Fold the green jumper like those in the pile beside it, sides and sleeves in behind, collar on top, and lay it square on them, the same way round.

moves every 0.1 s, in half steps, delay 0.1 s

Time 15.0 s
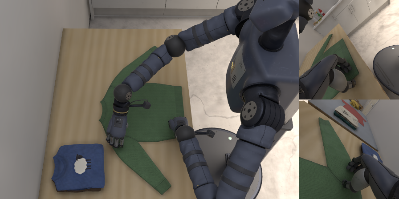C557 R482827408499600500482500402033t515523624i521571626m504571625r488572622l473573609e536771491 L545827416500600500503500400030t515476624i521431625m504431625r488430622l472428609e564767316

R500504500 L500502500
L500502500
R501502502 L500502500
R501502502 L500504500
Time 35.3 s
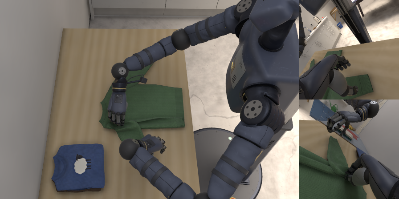C557 R482825428501595469494469405000t513539625i517552626m504551625r487547621l473549609e545780508 L514816382501600501422501437065t515493624i521414625m504413625r488413621l473413610e550761320

L495510489498506501500
hold
hold
L501500502500500500500
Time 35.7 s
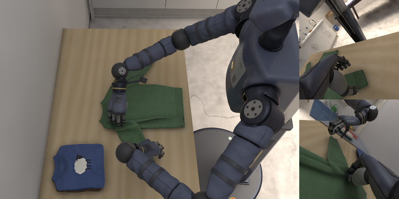C557 R482825428501595469494469405000t513539625i517552626m504551625r487547621l473549609e545780508 L513817380500600500420500440065t515493624i521414625m504413625r488413621l473413610e550761320

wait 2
L500502500500502500500
L500508500
L497514499500502500500
L497518499500502500500
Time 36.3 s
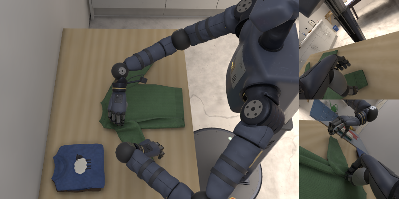C557 R482825428501595469494469405000t513539625i517552626m504551625r487547621l473549609e545780508 L513819380500600500419500441065t515493624i521414625m504413625r488413621l473413610e550761321

L496522498500504500500
L496524498500504500500
L496522498500504500500
L497518499
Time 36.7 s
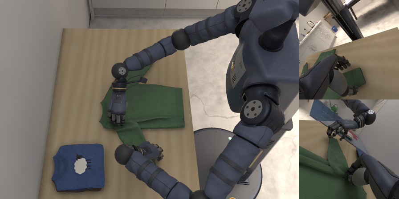C557 R482825428501595469494469405000t513539625i517552626m504551625r487547621l473549609e545780508 L512824380500600500418501443065t515493624i521414625m504413625r488413621l473413610e549763322

L498514501498502501500
L499510498498502501500
L499506498
hold
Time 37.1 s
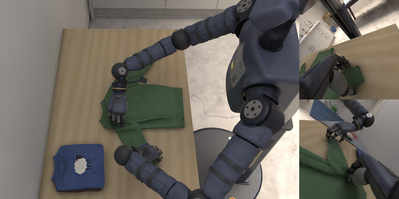C557 R482825428501595469494469405000t513539625i517552626m504551625r487547621l473549609e545780508 L511826380500600500417500445065t515493624i521414625m504413625r488413621l473413610e549764323

hold
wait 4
L500502500
hold
L501502502
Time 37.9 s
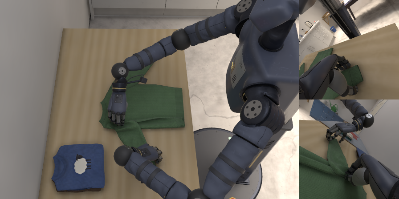C557 R482825428501595469494469405000t513539625i517552626m504551625r487547621l473549609e545780508 L511827380500600500417500445065t515493624i521414625m504413625r488413621l473413610e549764323

L501502502
L502502499
L502502499
L500502500
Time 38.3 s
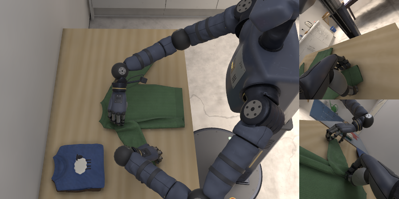C557 R482825428501595469494469405000t513539625i517552626m504551625r487547621l473549609e545780508 L511827380500600500417500445065t515493624i521414625m504413625r488413621l473413610e549764323

hold
L500502500
L500502500
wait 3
Lt500494500i500506500m500505500r500505500l500502499
hold
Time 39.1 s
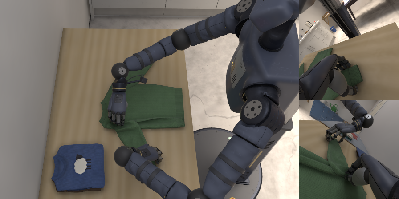C557 R482825428501595469494469405000t513539625i517552626m504551625r487547621l473549609e545780508 L511828380500600500417500445065t515493624i521414625m504413625r488413621l473413610e549765323

Lt500494500i500506500m500505500r500505500
Lt500495500i500505500m500505500r500505500l499504500
L500502500t500496500i500505500m500505500r500505500l499506500
L500504500t500496500i500505500m500505500r500505500
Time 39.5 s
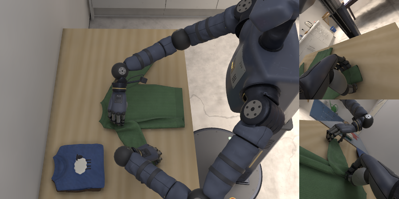C557 R482825428501595469494469405000t513539625i517552626m504551625r487547621l473549609e545780508 L511828380500600500417500445051t515486624i521422625m504419625r488420621l473417609e549765323

Lt500496500i500505500m500505500r500505500l500505500
Lt500496500m500505500r500505500l500506500
Lt500496500i500505500m500505500r500505500l500506500
Lt500496500m500505500r500505500l500505500
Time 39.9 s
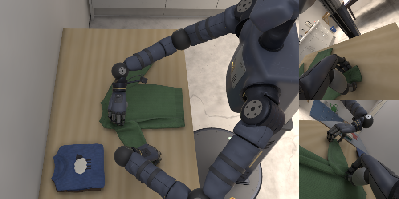C557 R482825428501595469494469405000t513539625i517552626m504551625r487547621l473549609e545780508 L512828380500600500417500445043t515483624i521425625m504425625r488426621l472425609e549765324

Lt500496500i500505500m500505500r500505500l500505500
L499506498t500496500i500505500m500505500r500505500l500505500
Lt500496500i500505500m500505500r500505500l500505500
L499504498t500495500i500506500m500505500r500505500l500505500
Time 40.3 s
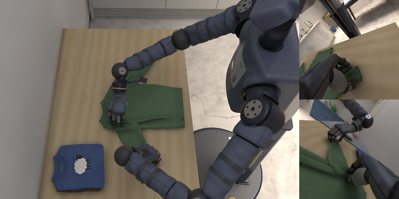C557 R482825428501595469494469405000t513539625i517552626m504551625r487547621l473549609e545780508 L512828380500600500417500445035t515479624i521427626m504431625r488432621l472431609e549765324

Lt500495500i500506500m500505500r500505500l501505500
Lt500495500i500507500m500505500r500505500l501505500
Lt500495500i500508499m500505500r500505500l500505500
Lt500495500i500508499m500505500r500505500l500505500
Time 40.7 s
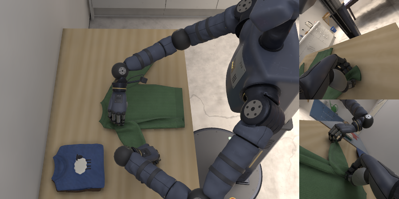C557 R482825428501595469494469405000t513539625i517552626m504551625r487547621l473549609e545780508 L512828380501600500417501445025t515474624i521431626m504437625r488438622l473437609e549765324

Lt500495500i500508499m500505500r500505500l500505500
Lt500495500m500505500r500505500l500505500
Lt500495500i500505500m500505500r500505500l500505500
Lt500494500i500504500m500505500r500505500l500505500
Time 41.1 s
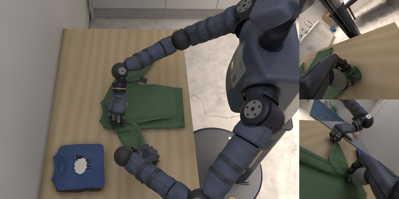C557 R482825428501595469494469405000t513539625i517552626m504551625r487547621l473549609e545780508 L511828380500600500417500445013t515470625i521440625m504443625r488444622l472443609e549765323

Lt500493499i500504500m500505500r500505500l500505500
L503506501t500492499i500505500m500505500r500505500l500505500
Lt500492499i499505500m500505500r500505500
Li499505500m500505500
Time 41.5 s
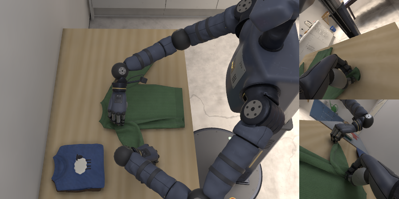C557 R482825428501595469494469405000t513539625i517552626m504551625r487547621l473549609e545780508 L511828380499600499417499445004t515466625i522445626m504449626r488450622l472449609e549765323

Lt500492499i500506499
Lt500494499i500506499
L500506500t500492498i500503499m500503499
Lt501485496i499507498m500505498
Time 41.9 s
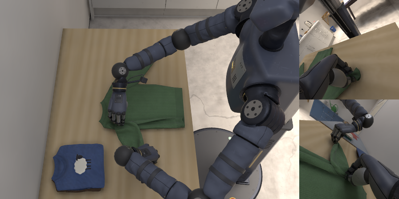C557 R482825428501595469494469405000t513539625i517552626m504551625r487547621l473549609e545780508 L511828380500600500417500445002t515466626i521448626m504451626r488453622l472451609e549765323

Lt501478493i499510496m501507497
L500504500t502476491i499510495m501507496
hold
L502506499
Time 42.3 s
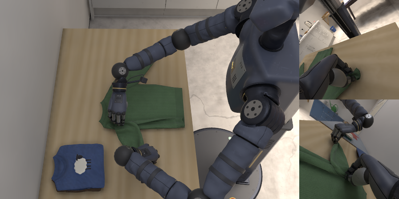C557 R482825428501595469494469405000t513539625i517552626m504551625r487547621l473549609e545780508 L511828380500600500417500445000t516464625i522448626m504451626r488453622l472451609e549765323

Lt501478492i498512496
hold
hold
hold
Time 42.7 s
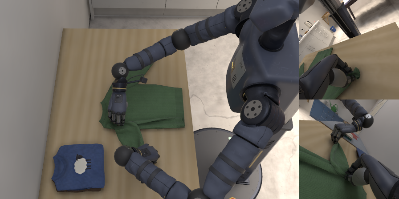C557 R482825428501595469494469405000t513539625i517552626m504551625r487547621l473549609e545780508 L511828380500600500417500445000t516464625i520447626m504452626r488453622l472451609e549765323

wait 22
L500500500t502472489i499516494m501508496
L499492503502498499500t502470488i499517493m501509496
L501480509t503470487m501509495
L500470514500496500500t503470487
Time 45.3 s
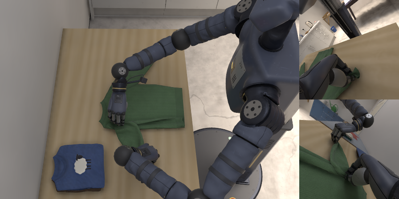C557 R482825428501595469494469405000t513539625i517552626m504551625r487547621l473549609e545780508 L511826380500600500417500444000t515463625i517447626m504451626r488453622l472451609e549765323

L500466522500494500500
L502466528500490500500
L506468532500486500500
L511470536500482500500
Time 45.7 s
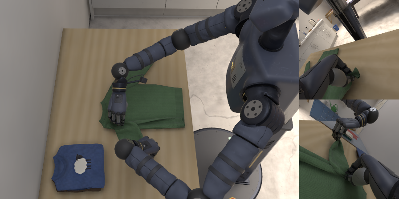C557 R482825428501595469494469405000t513539625i517552626m504551625r487547621l473549609e545780508 L512818386500600500421500438000t515463625i517447626m504451626r488453622l472451609e548763323

L516474535500482500500
L517476537502482499500
L518480538502484499500
L518484541500484500500
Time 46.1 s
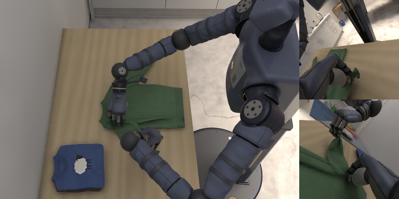C557 R482825428501595469494469405000t513539625i517552626m504551625r487547621l473549609e545780508 L516813394501600501430501428000t515463625i517447626m504451626r488453622l472451609e549764323

L518488541500482500500
L518490541500478500500
L518492541500478500500
L518494541500478500500
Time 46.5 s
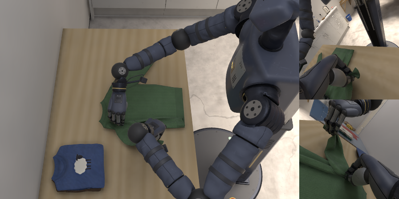C557 R482825428501595469494469405000t513539625i517552626m504551625r487547621l473549609e545780508 L519811404500600500442500419000t515463625i517447626m503451626r488453622l472451609e549765324

L519494543502476499500
L520494544503478501500
L519494543501478502500
L518496541500478500500
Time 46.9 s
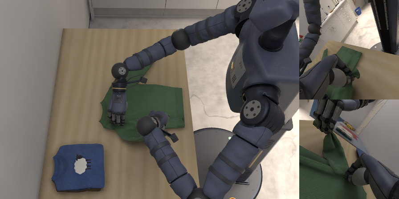C557 R482825428501595469494469405000t513539625i517552626m504551625r487547621l473549609e545780508 L523810413500600501457501410000t515463625i517447626m503451626r488453622l472451609e550768325

L519496543500478500500
L517498544500478500500e494510513
L515498545500476500500
L513498544500476500500
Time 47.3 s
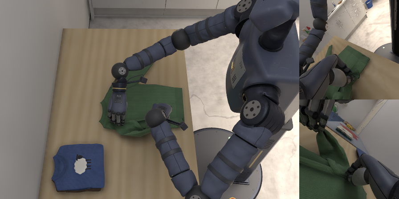C557 R482825428501595469494469405000t513539625i517552626m504551625r487547621l473549609e545780508 L527809423500600500473500404000t515463625i517447626m503451626r488453622l472451609e549771329

L513502544500478500500
L511504546500480500500
L508506545500480500500
L506506546501480502500
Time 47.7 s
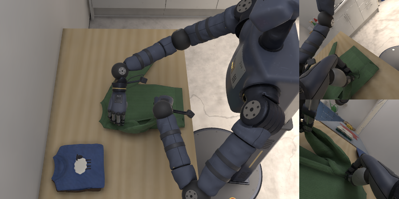C557 R482825428501595469494469405000t513539625i517552626m504551625r487547621l473549609e545780508 L529810433501600500489500401000t515463625i517447626m503451626r488453622l472451609e547775335

L506508546501478502500
L507510543500476500500
L508514538500476500500
L510516529500478500500
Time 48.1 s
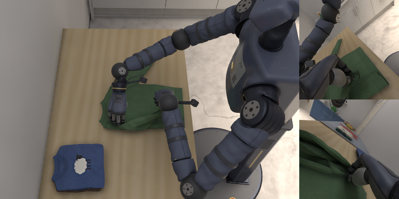C557 R482825428501595469494469405000t513539625i517552626m504551625r487547621l473549609e545780508 L530812442500600500506500400000t515463625i517447626m503451626r488453622l472451609e548781343

L515520516500486500500
L520526501
L520530487501504502500
L518532476501508502500
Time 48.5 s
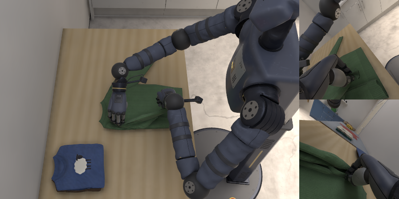C557 R482825428501595469494469405000t513539625i517552626m504551625r487547621l473549609e545780508 L534818443500600500511500401000t515463625i517447626m503451626r488453622l472451609e552784343

L515526471500508500500
L512520471500506500500
L509514477500504500500
L505510485
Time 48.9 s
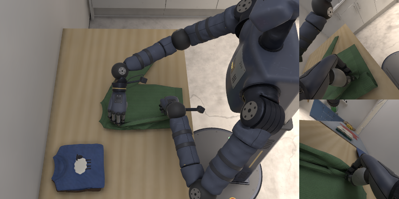C557 R482825428501595469494469405000t513539625i517552626m504551625r487547621l473549609e545780508 L537822437500600501507501400000t515463625i517447626m503451626r488453622l472451609e555783336

L502504492
hold
hold
hold
R501496504t505525489i502485494m500494497r500502500l499501500
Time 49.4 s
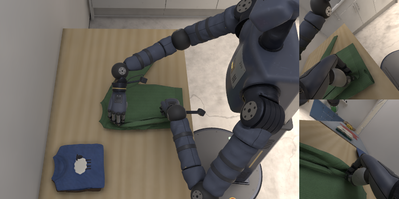C557 R482825428501595469494469405000t513539625i517552626m504551625r487547621l473549609e545780508 L537823436500600500506500400000t515463625i517447626m503451626r488453622l472451609e556783335

R500492507501500502500t503511495i503495498m500502499r500508501l500506500
R500490507t502495499i503508500m500511500r499515501l499514501
R500492507503500501500t502489500i502512500r500518501l500515500
R500492507t501487500i502513499m500513500r500512500l500509500
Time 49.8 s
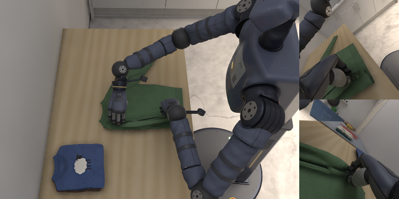C557 R482823429500595470494470405007t515536624i520558626m504559625r487560622l472561610e545779510 L537823436500600500506500400000t515463625i517447626m503451626r488453622l472451609e556783335

R501490504503500501500m500507500l501506499
R501490504t500497500i501503500r500501499l500504500e495490511
R501490504502500499500
R499490506502500499500
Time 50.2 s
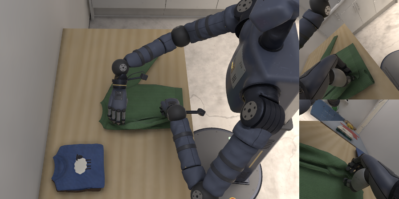C557 R482821430500596471494471404024t515528624i521566626m504566625r487566622l472567610e545777512 L537823436500600500506500400000t515463625i517447626m503451626r488453622l472451609e556782335

R501492504503500501500
R501494504
hold
hold
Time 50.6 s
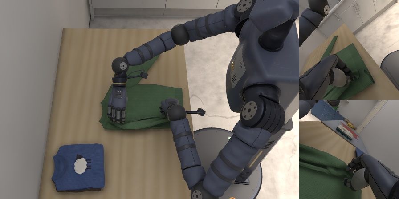C557 R482820431500596472494473404023t515528624i521566626m504566625r487566621l472568610e544777513 L537823436500600500506500400000t515463625i517447626m503451626r488453622l472451609e556782335

hold
R499490503502500499500t500492500i500508500m500508500r500509500l500509500
R501478509503502498500t500491500i500509500
R502464518506502498500m500507500 L500500500500502500500
R503454527507502500500
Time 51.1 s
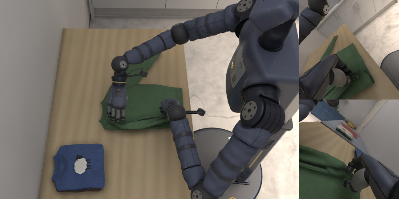C557 R482817433501597474493474404037t515521624i521573626m504573625r487573621l472575610e544775515 L537823436500600501506501400000t515463625i517447626m503451626r488453622l472451609e556782335

R502450539510502501500
R504452550511502498500
R504454557509502499500
R507460562509502499500 L500498500
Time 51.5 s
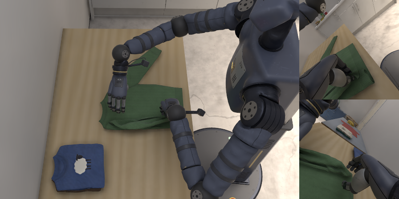C557 R483806442501598481491481402040t515519624i521575626m504574625r487575621l472576610e544770524 L537823436500600501505501400000t515463625i517447626m503451626r488453622l472451609e556782335

R510466566511502498500 L499496503499498498500
R511474567509502499500 L499496503499494498500
R512480569507502500500 L498492504500494500500
R515482569507500500500 L496488505501494502500
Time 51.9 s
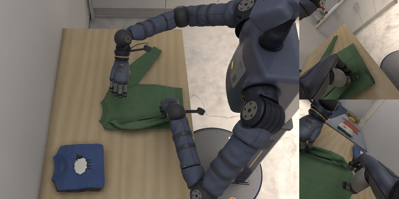C557 R485799457500599488490488401040t515519624i521575626m504574625r487575621l472576610e547766534 L537822436501600500508500400000t515463625i517447626m503451626r488453622l472451609e556783336

R516484571506500498500e524480547 L494486506498494501500
R516486571506500498500e526478547 L494486509498494501500
R518488572507500500500 L492484510500494500500
R518488572 L494484509500494500500
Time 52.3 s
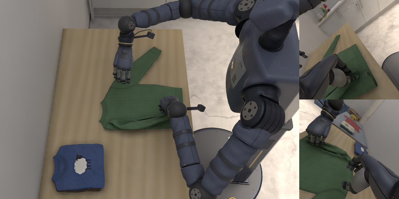C557 R488796473501600493490493401040t515519624i521575626m504574625r487575621l472576610e553761544 L535819438500600500512500401000t515463625i517447626m503451626r488453622l472451609e554783338

R520492571504502499500 L495486511500494500500
R522492569506502498500 L492486513500494500500
R522494569507500500500 L490486514500494500500
R523496568507500500500 L489486517500492500500
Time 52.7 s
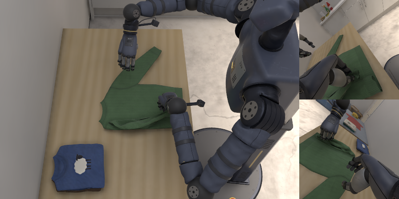C557 R492794489500600497489497401040t515519624i521575626m504574625r487575621l472576610e561758553 L534816441500600500517500401000t515463625i517447626m503451626r488453622l472451609e552784341

R523498564504500499500 L487488520496486498500
R524500558502498499500 L486492526491480497500
R524504554 L485494532489476498500
R524504551502498499500 L482494538489476498500
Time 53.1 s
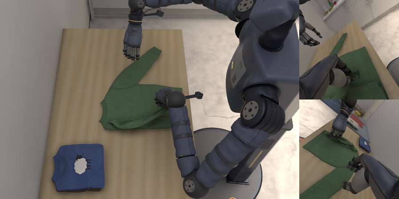C557 R498794503500600499489499401040t515519624i521575626m504574625r487575621l472576610e569755559 L531814445502600496528495404000t515463625i517447626m503451626r488453622l472451609e549787350

R525506548 L481494541491476497500
R522504545500498500500 L480494542491476497500
R524506540 L481494544489476498500
R523506535500498500500 L481496544489478498500
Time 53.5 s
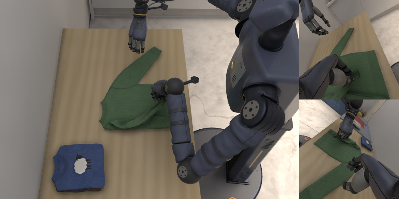C557 R503795513500600500491500400040t515519624i521575626m504574625r487575621l472576610e576753564 L527813454506599489545487412000t515463625i517447626m503451626r488453622l472451609e544788365

R521506532 L483498543491478497500
R519504528500498500500e522482515 L485498543491476497500
R522506526 L485504546491476494500
R523506528 L483508550491476494500
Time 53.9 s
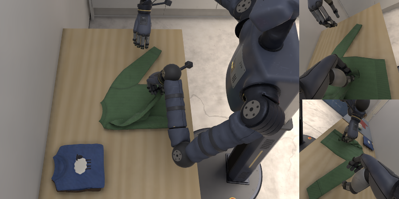C557 R507796520500600500492500400040t515519624i521575626m504574625r487575621l472576610e582750567 L523812464512598483559479422000t515463625i517447626m503451626r488453622l472451609e542788380

R523508528502498499500 L484516551494476494500
R521506525 L488522551494476494500e491484556
R518506517500498500500 L491524544494480494500e482476545
R514504510 L491520537495482496500e481474537
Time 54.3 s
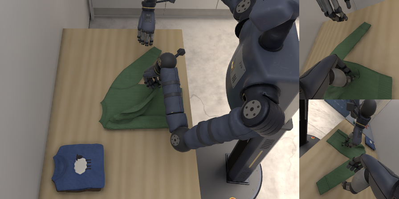C557 R512798526500600500493500400040t515519624i521575626m504574625r487575621l472576610e586747569 L520816475520596480571471435000t515463625i517447626m503451626r488453622l472451609e539784393

R511504505 L493518526496486498500e486480526
R507502503 L495512518499490498500e492486517
L498506508e496494508
L502502503500498500500
